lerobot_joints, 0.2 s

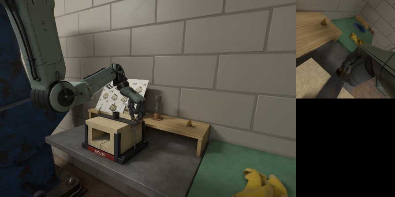R joints -24 4 106 -37 -106 77, 512 69 986, -1 3 -100, 43 -90 -3, 8, tips 19 41 149, 31 66 150, 8 70 150, -14 51 68. Torso joints 824. Base. Camera 27 -512 1222, 69 70 -17, 72 -70 4
{"j1.pos": -24.4, "j2.pos": 4.2, "j3.pos": 106.3, "j4.pos": -36.9, "j5.pos": -105.9, "j6.pos": 77.2, "grip.pos": 7, "thumb_x.pos": 18.9, "thumb_y.pos": 41.2, "thumb_z.pos": 149.4, "index_x.pos": 31.3, "index_y.pos": 66.0, "index_z.pos": 150.4, "middle_x.pos": 8.0, "middle_y.pos": 70.1, "middle_z.pos": 149.8, "ring_x.pos": -13.5, "ring_y.pos": 51.3, "ring_z.pos": 67.8, "t1.pos": 823.9, "forward.pos": 0.0, "left.pos": 0.0, "turn_left.pos": 0.0}

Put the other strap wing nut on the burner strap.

{"j1.pos": -24.4, "j2.pos": 4.0, "j3.pos": 105.5, "j4.pos": -36.8, "j5.pos": -105.1, "j6.pos": 77.9, "grip.pos": 0, "thumb_x.pos": 20.8, "thumb_y.pos": 53.8, "thumb_z.pos": 145.9, "index_x.pos": 29.3, "index_y.pos": 59.0, "index_z.pos": 147.4, "middle_x.pos": 8.2, "middle_y.pos": 65.0, "middle_z.pos": 147.9, "ring_x.pos": -13.5, "ring_y.pos": 50.5, "ring_z.pos": 68.3, "t1.pos": 823.9, "forward.pos": 0.0, "left.pos": 0.0, "turn_left.pos": 0.0}
